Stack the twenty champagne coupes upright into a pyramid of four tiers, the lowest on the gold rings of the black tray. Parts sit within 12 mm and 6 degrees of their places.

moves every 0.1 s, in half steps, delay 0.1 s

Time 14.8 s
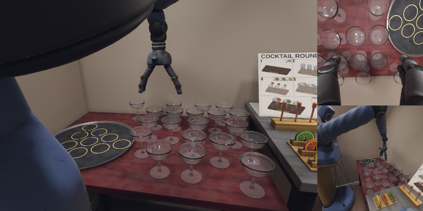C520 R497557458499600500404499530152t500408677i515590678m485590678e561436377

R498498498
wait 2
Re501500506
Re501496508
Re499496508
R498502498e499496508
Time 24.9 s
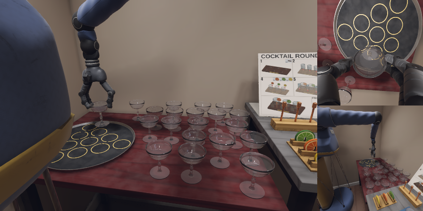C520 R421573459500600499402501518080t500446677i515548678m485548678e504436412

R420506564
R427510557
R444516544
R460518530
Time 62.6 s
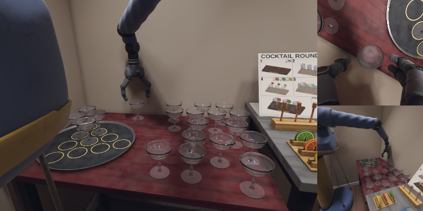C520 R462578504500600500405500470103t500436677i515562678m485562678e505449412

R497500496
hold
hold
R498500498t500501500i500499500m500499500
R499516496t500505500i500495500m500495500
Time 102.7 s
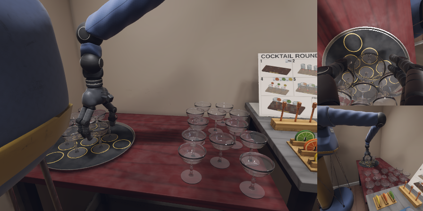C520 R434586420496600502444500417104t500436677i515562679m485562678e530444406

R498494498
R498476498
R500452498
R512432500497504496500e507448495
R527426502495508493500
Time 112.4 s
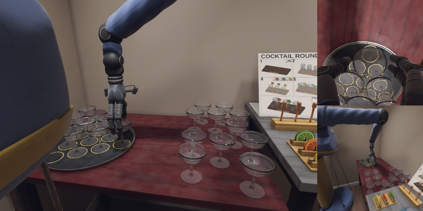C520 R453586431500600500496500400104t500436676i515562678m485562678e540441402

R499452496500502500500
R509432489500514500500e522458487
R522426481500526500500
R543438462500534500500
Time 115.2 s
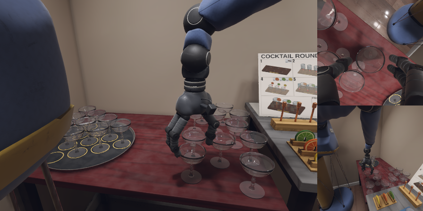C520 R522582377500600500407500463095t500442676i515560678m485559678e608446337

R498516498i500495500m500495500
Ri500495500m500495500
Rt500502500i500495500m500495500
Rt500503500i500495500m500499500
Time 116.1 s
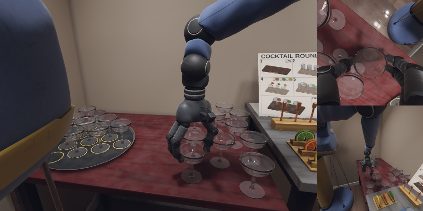C520 R522587377500600500407500463082t500447677i515551678m485553678e608449338

R498494498t500508500i500491500m500491500
R498476498t500510499i500491499
R496454499500502500500t500511499i500490499m500492500
R488432500500506500500e503462495
R474420504500512500500e493454511
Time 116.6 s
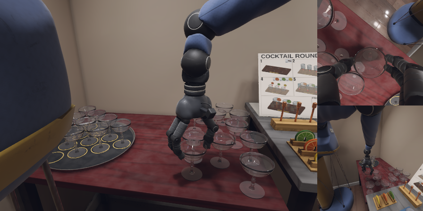C520 R522582377500600500407500463080t500448677i515549678m485551678e609447336

R445428512500516500500m500492499e477460539
R418448517500516500500
R404466519498516498500
R398476522498516498500
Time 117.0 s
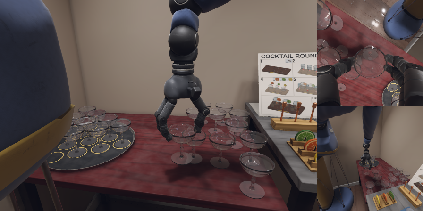C520 R511568379500600501404500473079t500448677i515549678m485551678e603438346

R398482518500516500500e428492593
R398480518500516502500e425490585
R398480518500514500500e426494581
R398482518500514500500e420498578
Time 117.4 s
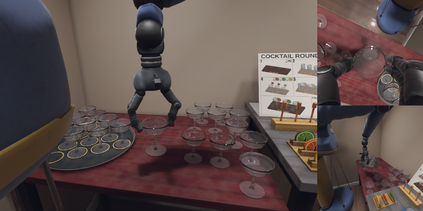C520 R489564384500600500401500486079t500448677i515549678m485551678e586436368

R396480520500516502500e419496570
R398480522500516502500e416494564
R396480520500516500500e408488565
R396482518502516500500e398460563
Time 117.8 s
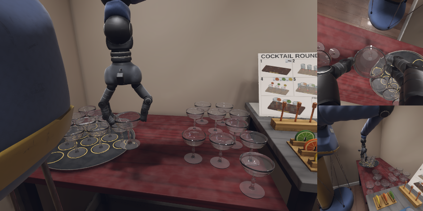C520 R467560389500600500400500498079t500448677i515549678m485551678e566434386

R398482520502516502500e398458552
R398480518500516502500e405478543
R398480520500516502500
R400482520500516500500
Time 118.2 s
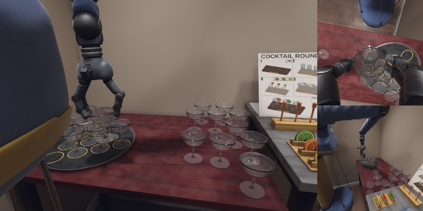C520 R445557394500600500401500510079t500448677i515549678m485551678e542427400

R400480520500516500500
R396480518500514502500e409498527
R396482518502514502500e406486523
R398480520502516502500e397462516
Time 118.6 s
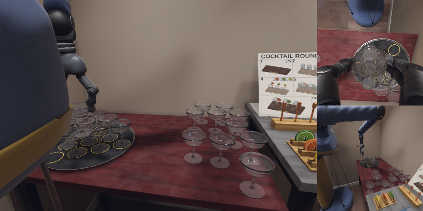C520 R423553399500600499402501522079t500448677i515549678m485551678e521427407

R398480520500516502500e401464512
R398482520502516502500e409488511
R400496518502516502500e411512510
R408512519500516502500e418524509
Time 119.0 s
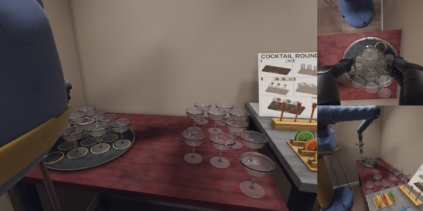C520 R400550403500600500406500534079t500448677i515549678m485551678e498421411

R435550513500516500500e441548510
R467582507502516500500e467570511
R490594501502516502500e485578508
R500590498502514502500
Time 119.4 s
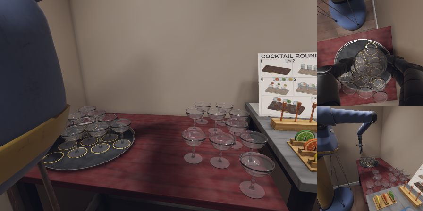C520 R386560407501600499411501545079t500448677i515549678m485551678e483430413

R502574498502510502500e509578505
R502556498502508502500e506568503
R501530496
hold
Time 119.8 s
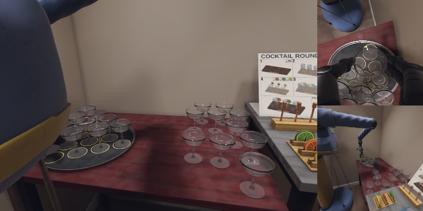C520 R386577407500600500415500553079t500448677i515549678m485551678e483446414

R500496498500500500500
hold
R500498500
R498510500
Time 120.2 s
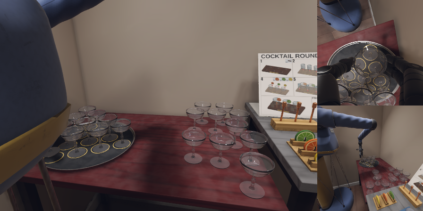C520 R386578407500600500415500553079t500448677i515549678m485551678e483447414

R496522499
R496526499
R498524498
R500518498
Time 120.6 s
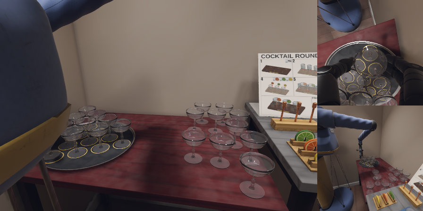C520 R385583407500600500415500553079t500448677i515549678m485551678e482450414

R500510498
hold
hold
R498498498
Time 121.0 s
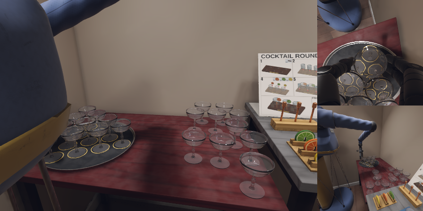C520 R385585407500600500415500553079t500448677i515549678m485551678e482452414

hold
hold
R500498498
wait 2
R498498498
hold
Rt500508500i500494500m500495500
Rt500502500i500498500m500498500
Rt500499500i500501500m500501500
Rt500498500i500502500m500502500
Rt500497500i500503500m500503500
Rt500496500i500505500m500504500
Rt500490500i500512500m500511500
Rm500509500
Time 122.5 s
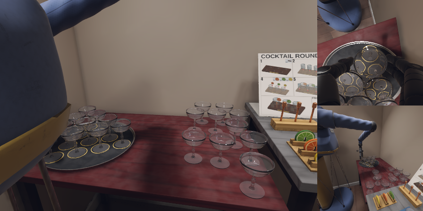C520 R385585407500600500415500553086t500444677i515552678m485554678e482452414

Rm500506500
Rt500498500
Ri500501500
hold
R500494498
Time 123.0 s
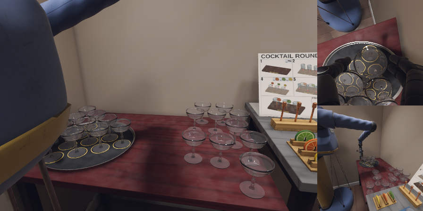C520 R385585407500600500415500553104t500436677i515563678m485562678e482452414

R500476498
R502454498500498500500
R512434496500490498500
R530426496500484498500e532442500
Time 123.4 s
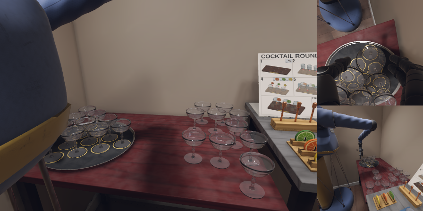C520 R386579407500600500415500552104t500436677i515563678m485562678e483449414

R558438496500480500500e564444497
R584458496500478500500e582456493
R598476496498478500500e593468489
R603488498498478498500
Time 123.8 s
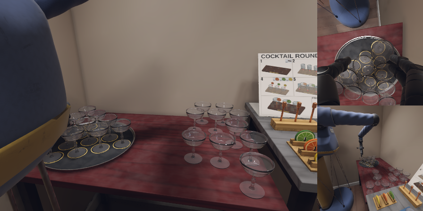C520 R400567406500600501407499538104t500436677i515563678m485562678e495437413

R602500496500476498500
R600504494500476498500e598488480
R600502494498478498500e593486475
R600504496498478498500e597488472
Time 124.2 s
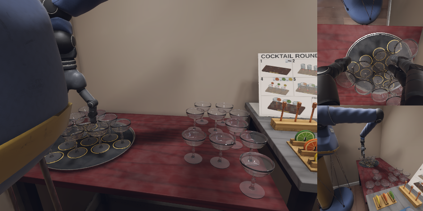C520 R423567406500600500402500521104t500436677i515563678m485562678e516433409

R600506496500478500500e594492467
R598504496500478500500e596488463
R600506494500478498500e592494461
R601500498500478498500e589486457
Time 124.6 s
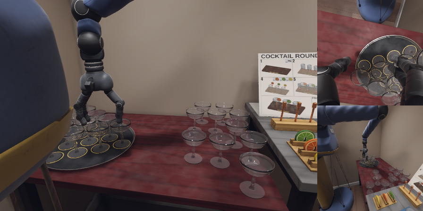C520 R446569405499600500400499504104t500436677i515563678m485562678e537430402

R600504496500478498500
R600506494500478498500
R600504496500478498500e585494446
R600504496500478500500e585492440
